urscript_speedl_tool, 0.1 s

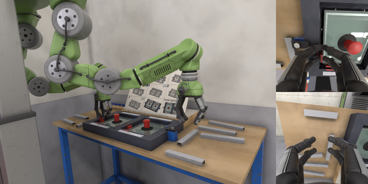R 186 230 703, 0 100 0, -84 0 55, 32, tips 18 -24 147, 18 24 146, -18 24 147, -18 -24 147. L -212 292 1052, 0 100 0, 77 0 -64, 0, tips 18 8 146, 18 -6 146, -18 -10 146, -18 9 147. Base. Camera 351, -1 16 99, 100 7 0

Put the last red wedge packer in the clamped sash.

speedl(in_tool([0.000, 0.000, 0.000, 0.00, 0.00, 0.00]), a=5) # right
rq_move(192) # right
set_thumb([0.000, 0.000, 0.000]) # right
set_index([0.000, 0.000, 0.000]) # right
set_middle([0.000, 0.000, 0.000]) # right
set_ring([0.000, 0.000, 0.000]) # right
speedl(in_tool([0.005, -0.004, 0.006, 0.00, 0.00, 0.00]), a=5) # left
rq_move(232) # left
set_thumb([0.000, 0.016, 0.003]) # left
set_index([0.000, -0.021, 0.003]) # left
set_middle([0.000, -0.023, 0.003]) # left
set_ring([0.000, 0.024, 0.003]) # left
set_base([0.000, 0.000, 0.00])
